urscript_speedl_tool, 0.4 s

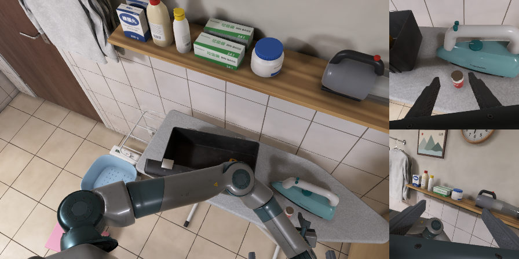R 130 614 79, 0 7 100, 100 -4 0, 128. L 282 1239 321, 9 71 70, 99 0 -13, 66. Camera 2216, -6 86 51, 100 7 0

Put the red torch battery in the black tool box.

speedl(in_tool([0.000, 0.000, 0.000, 0.00, 0.00, 0.00]), a=5) # right
rq_move(0) # right
speedl(in_tool([-0.006, 0.011, 0.042, 0.12, 0.10, -0.11]), a=5) # left
rq_move(124) # left
